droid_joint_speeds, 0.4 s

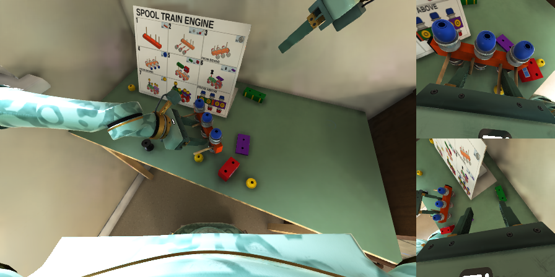R joints 110 52 -67 102 -117 102 -26, 593 -212 274, 35 36 -87, 71 -71 -1, 58. L joints 105 46 -109 132 -144 39 29, 457 29 73, 29 -68 -67, -92 -38 0, 66. Torso joints 172. Base. Camera 213 -1 446, 51 -1 -86, -1 -100 0

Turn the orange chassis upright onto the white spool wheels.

[0.00, 0.00, 0.00, 0.00, 0.00, 0.00, 0.00, 0.47, 0.34, -0.43, 0.09, -0.03, 0.16, 1.13, 0.42, 0.49, 0.001, 0.000, 0.000, 0.000]
